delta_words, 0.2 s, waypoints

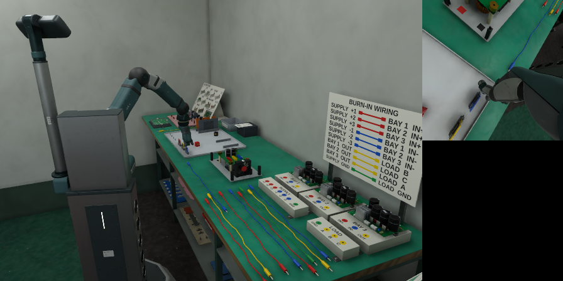R -171 649 1804, -17 80 58, 22 60 -77, 0, tips 52 57 111, 20 43 118, 6 35 74. Base. Camera 1527, -1 33 94, 100 3 0

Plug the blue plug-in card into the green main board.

R left 2 down 1 away 5 tipaway 0t500500501i500500500m500500500 B500500499
